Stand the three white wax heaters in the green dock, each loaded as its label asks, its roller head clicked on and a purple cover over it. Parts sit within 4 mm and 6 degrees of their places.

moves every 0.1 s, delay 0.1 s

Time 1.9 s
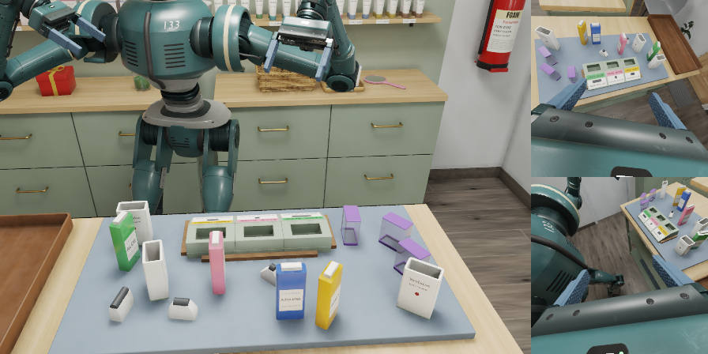C531 R393571522581557488485500401110e310603542 L513579487469567433408496539110e554603560

hold
B501501501
B504505504
B509511508
B513517512
B517522516
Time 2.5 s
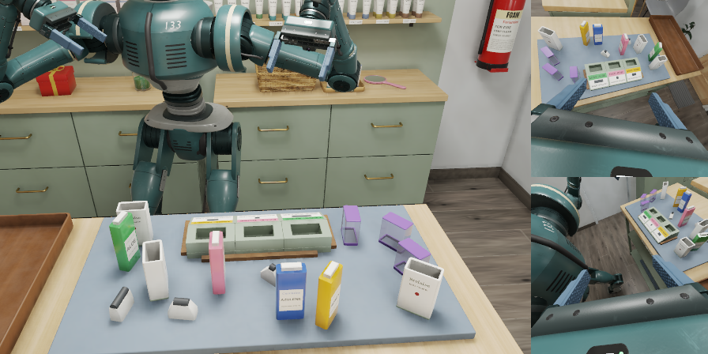C531 R396571520582557489486500401110e312603539 L516578486470567432408497538110e556603559

B521526519
B524530522
B525532524
B526534525
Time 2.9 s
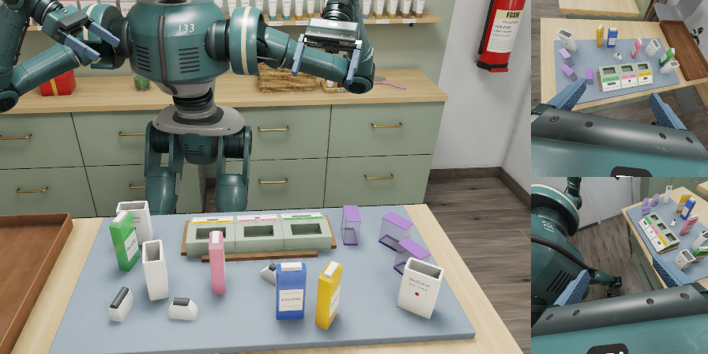C531 R409571507582557494492500400110e325603522 L531579480474567431406497533110e567603556

B528536526
B528536526
B527535526
B527535526
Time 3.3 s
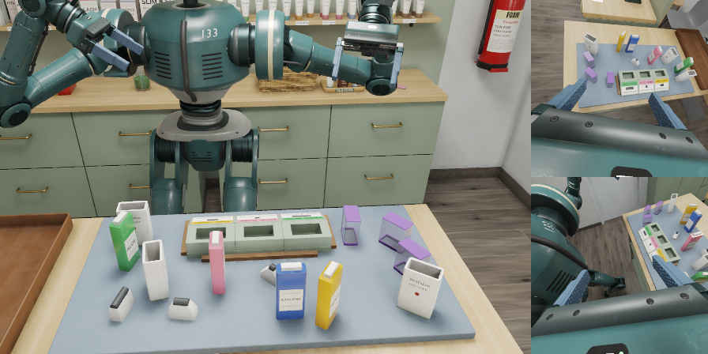C531 R429571491582557500500500400110e343603499 L553579474479567429403496525110e582603552

B525533524
B523529521
B520525519
B517521516
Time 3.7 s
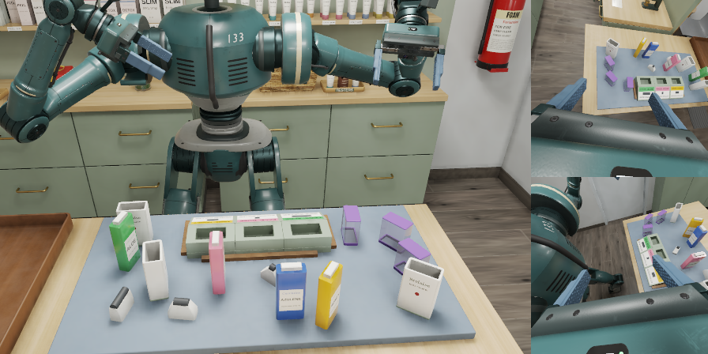C531 R449571478582557506507500400110e363603479 L573579470484567427402496518110e597603550

B513517513
B509511508
B505506504
hold
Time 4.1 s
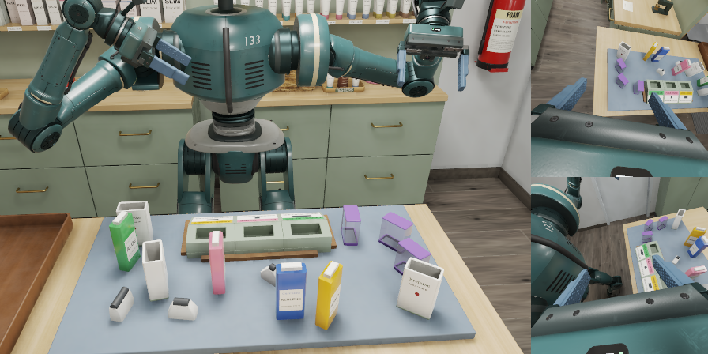C531 R460571472582557510511500401110e374603469 L584579468487567427401496514110e605603550

hold
hold
hold
hold
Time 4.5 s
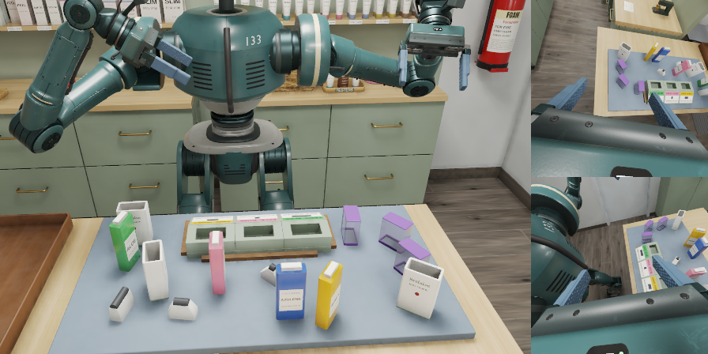C531 R460571472582557510512500401110e374603469 L584579468487567427401496514110e605603550

L498506490500501500470
L495512479501502500500
L493518469502504499500
L491522462502505499500
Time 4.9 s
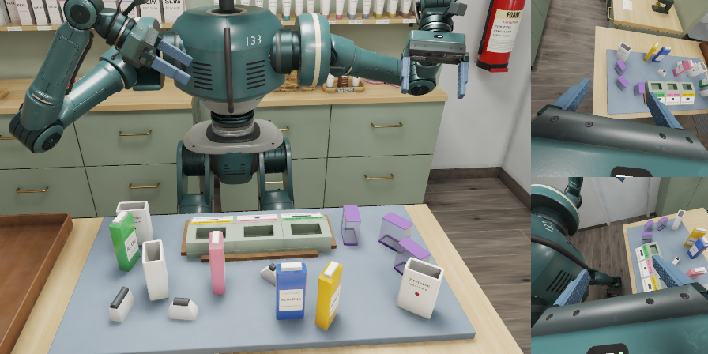C531 R460571471582557510512500401110e374603469 L583582462486568428401496516096e606602549

L490524459501506499500
L489525458501507499500
L489525457502507498500
L490524457502507498500
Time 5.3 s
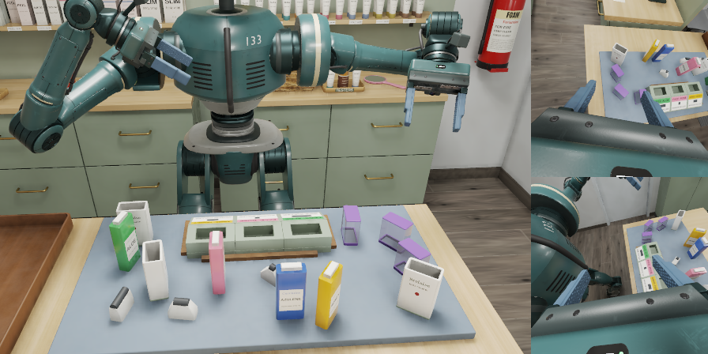C531 R460571471582557510512500401110e374603469 L579593444480570432403497526080e609593545

L490524458501507499500
L490524458501507499500
L490524457501507498500e495458462
L489524456502508498500e490463455
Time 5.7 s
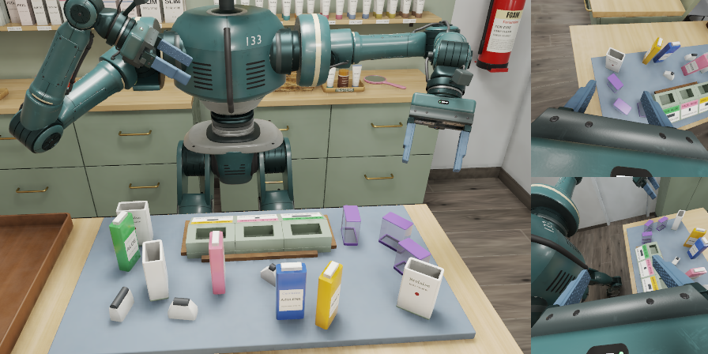C531 R460571471582557509512500401110e374603469 L574604425474573437407498536080e610574533

L489524457502508498500e486472452
L489523457501507498500e482478451
L489524457501507499500e477481449
L490524458501506499500e474487450
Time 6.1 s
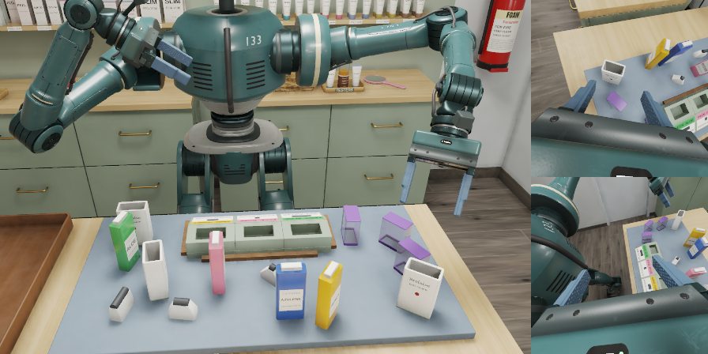C531 R460571471582557509512500401110e374603469 L569615406469576443412499547080e604561513

L491522462500505498500e475496456
L491520468500505499500e477502463
L494517480e484504474
L498515491500501499500e491502487
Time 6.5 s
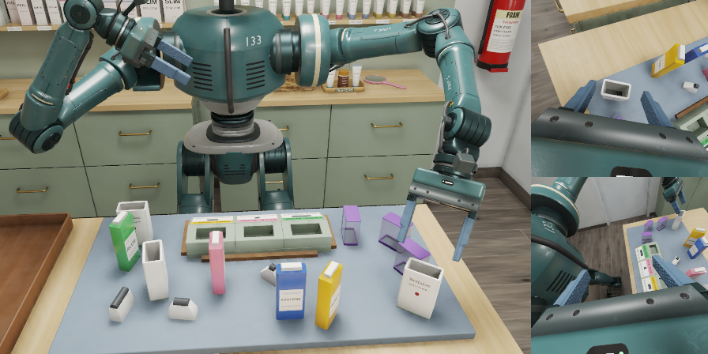C531 R460571471582557510512500401110e374603469 L566625391466577446415500553080e594558493

L500508498e497501495
Le499500498
hold
hold
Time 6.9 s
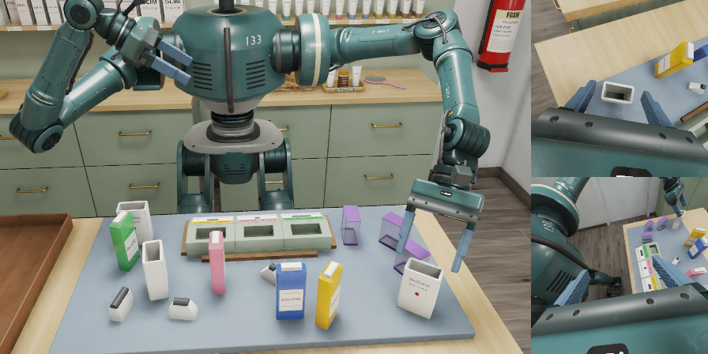C531 R460571471582557510512500401110e374603469 L566628390467578446416501554080e591559490

L498509496500500501500
L496518493500499501500e492506487
L495525493500499501500e485499483
L496527494500499501500e479495480
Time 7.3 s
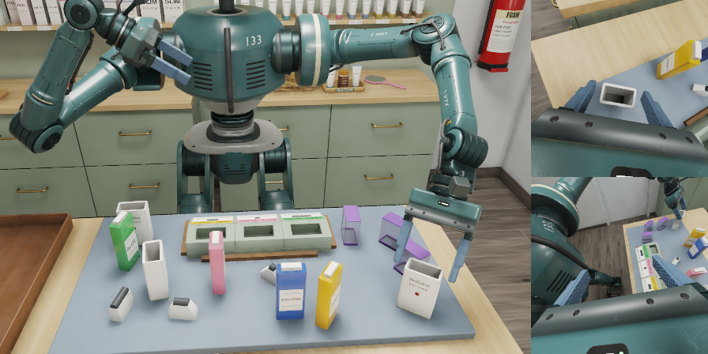C531 R460571471582557510512500401110e374603469 L564633388466577446415500553080e590560487

L499523496e480495483
L500516499e484496486
L501508500e491497493
Le497499498
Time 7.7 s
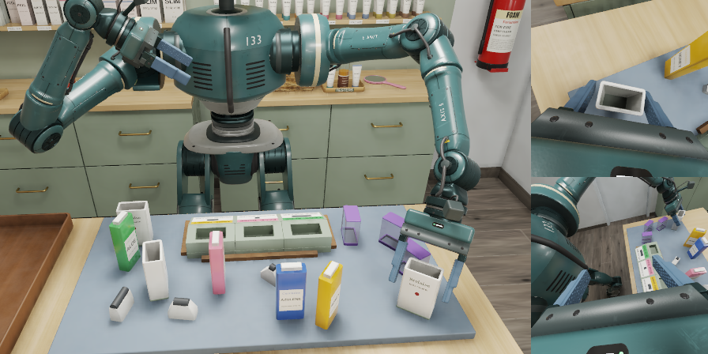C531 R460571471582557510512500401110e374603469 L564642387466577446415499552080e582558480

hold
hold
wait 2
L500500500500500500477
hold
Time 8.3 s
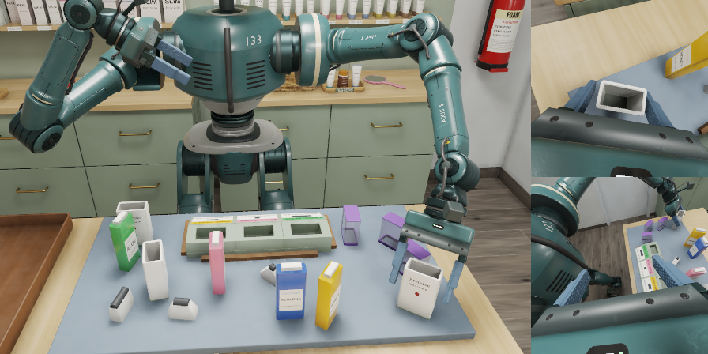C531 R460571471582557510512500401110e374603469 L564642387466577446415499552080e581558479

hold
hold
hold
hold
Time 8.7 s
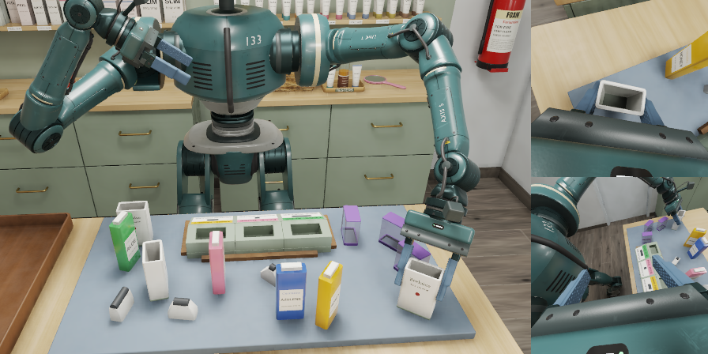C531 R460571471582557510512500401110e374603469 L564642387466577446415499552060e581558479

L498494501
L496484504500498500496
L492472507500496500500
L488462512500494500500
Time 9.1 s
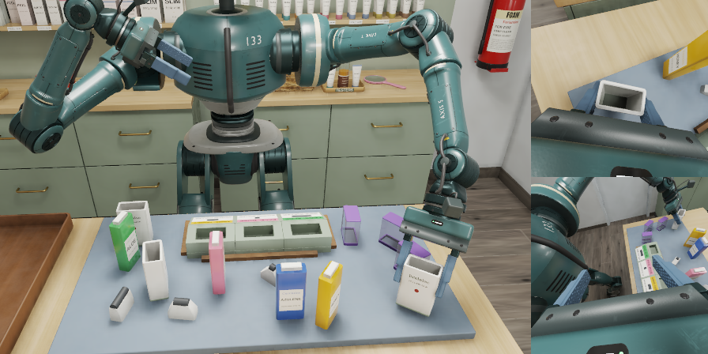C531 R460571471582557510512500401110e374603469 L563640388467577446414499551060e581555480

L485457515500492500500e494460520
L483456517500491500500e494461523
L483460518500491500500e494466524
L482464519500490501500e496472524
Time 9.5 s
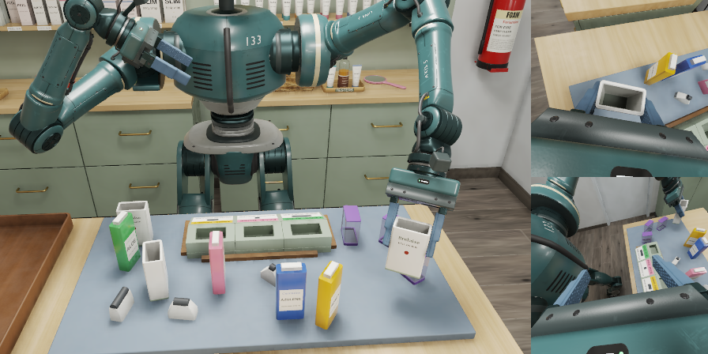C531 R460571471582557510512500401110e374603469 L557622394473577442409499541060e578538488

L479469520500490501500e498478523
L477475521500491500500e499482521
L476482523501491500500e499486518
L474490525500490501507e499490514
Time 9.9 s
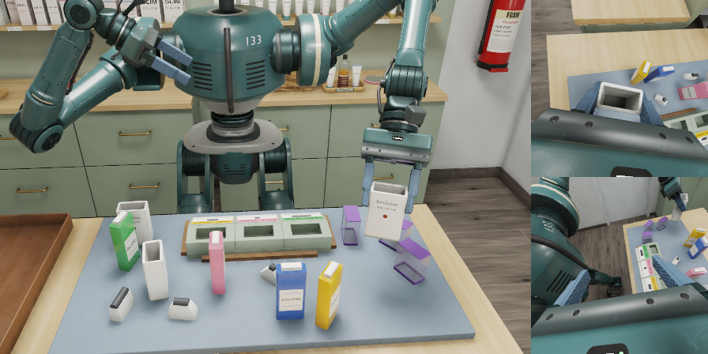C531 R460571471582557510512500401110e374603469 L548608403481577439404499528060e576527499

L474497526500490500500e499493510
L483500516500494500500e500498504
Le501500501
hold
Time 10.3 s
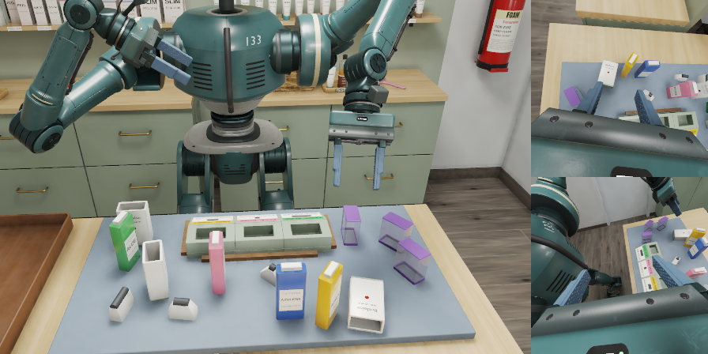C531 R460571472582557510512500401110e374603469 L537605413489577437401499517057e575524503

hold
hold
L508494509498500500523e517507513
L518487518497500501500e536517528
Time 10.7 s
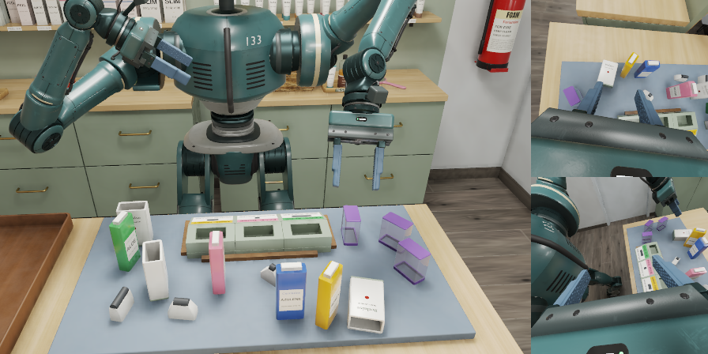C531 R460571471582557510512500401110e374603469 L537605413488577437401499517057e576524503

L528481526495499501500e544523542
L532479532494500501500e541523553
L530479534494501501500e532522557
L528480534495502501500e527529556
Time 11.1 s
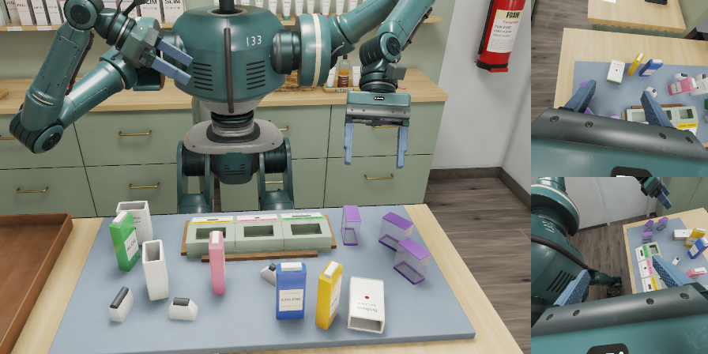C531 R460571471582557510512500401110e374603469 L548598424488572432401499517080e593533521

L522485532496505501500e524537550
L514491529497508501500e515532543
L509493528497509500500e504519540
L502497527498511500500e501515535
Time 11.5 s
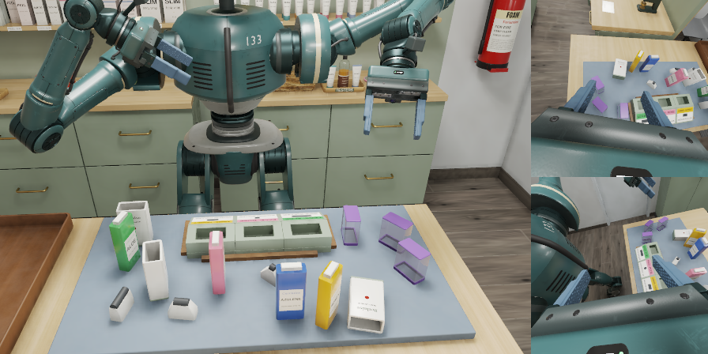C531 R460571471582557510512500401110e374603469 L557591437481566428403499524080e603547543

L493503525499515500500e503518525
L483510520500518500500
L477514515501519500500
L472516511502519500500
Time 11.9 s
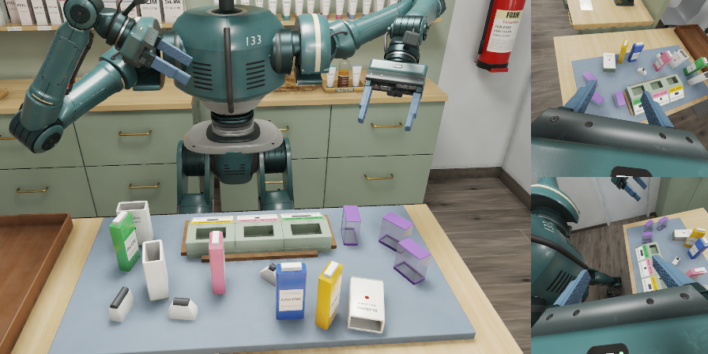C531 R460571472582557510512500401110e374603469 L554591448466564431410500545080e604555554

L469517508502519499500
L467518504502519498500
L463519501502519498500
L464518497502517498500e506574446
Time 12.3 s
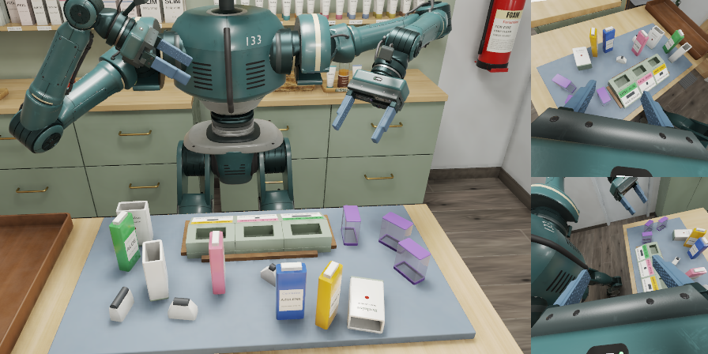C531 R460571471582557510512500401110e374603469 L541599452449566446427500569080e608566545

L465515494502515498500e495573442
L463513492502514498500e485558441
L458512487502514498500e475544437
L453511481502514497500
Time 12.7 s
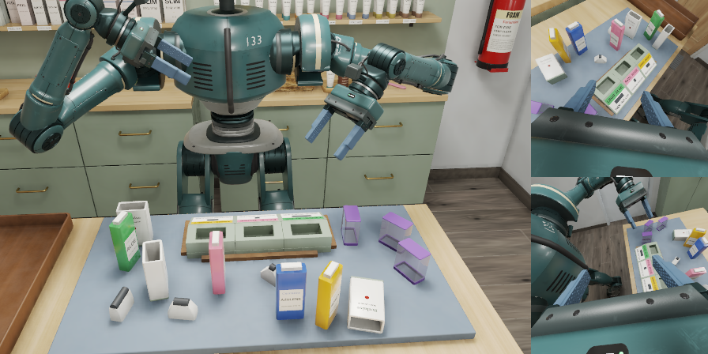C531 R460571471582557510512500401110e374603469 L525606449439569461446500584080e607595521

L453508475501512497500
L454505472501509497500
L455503470501507498500
L457501467501505498500
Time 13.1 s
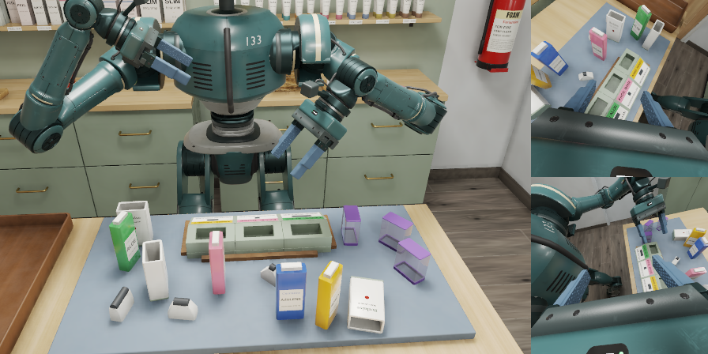C531 R460571471582557510512500401110e374603469 L505609439437573474462500593080e591606493

L459499465500503498500
L460498465500502499500
L460499464500501499500
L461500463
